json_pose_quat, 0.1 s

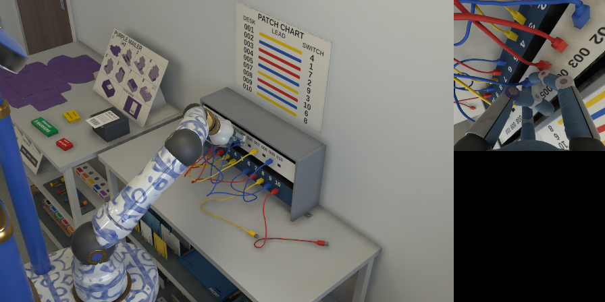R 668 254 193, 69 8 -72, 71 11 69, 19, tips 0 28 102, 12 1 142, -12 1 143. Base. Camera -183 -1025 1291, 43 68 -59, 85 -53 0
{"arm": {"position": [0.668, 0.254, 0.193], "rotation": [0.251, 0.608, 0.701, 0.275], "gripper": 0.019, "thumb": [0.000, 0.028, 0.102], "index": [0.012, 0.001, 0.142], "middle": [-0.012, 0.001, 0.143]}, "base": [0.000, 0.000, 0.000]}

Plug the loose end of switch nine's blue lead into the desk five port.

{"arm": {"position": [0.672, 0.255, 0.192], "rotation": [0.259, 0.605, 0.699, 0.280], "gripper": 0.004, "index": [-0.005, -0.002, 0.132], "middle": [0.006, -0.002, 0.132]}}
